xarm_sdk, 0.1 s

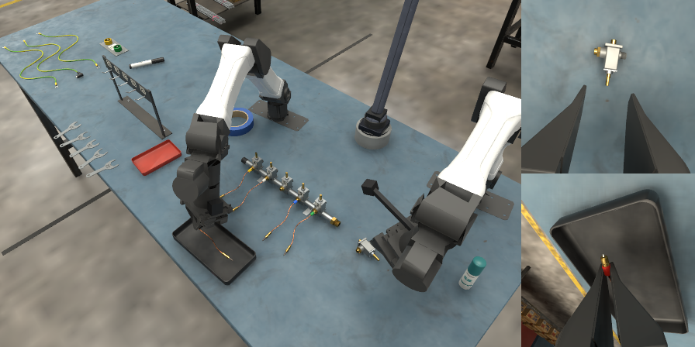R 548 -191 44, 35 9 -93, -90 31 -31, 5. L 379 194 109, -17 -32 -93, -92 40 4, 40. Camera 867 305 814, -51 -45 -73, -60 80 -7
right.set_servo_cartesian([548.2, -191.0, 44.4, -161.8, 10.7, -105.7])
right.set_gripper_position(61)
left.set_servo_cartesian([379.3, 194.0, 108.7, 177.8, -21.1, -112.8])
left.set_gripper_position(452)

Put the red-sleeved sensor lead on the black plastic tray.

right.set_servo_cartesian([547.1, -191.3, 27.0, -161.8, 10.7, -105.7])
right.set_gripper_position(0)
left.set_servo_cartesian([379.2, 194.0, 108.6, 177.9, -21.1, -112.8])
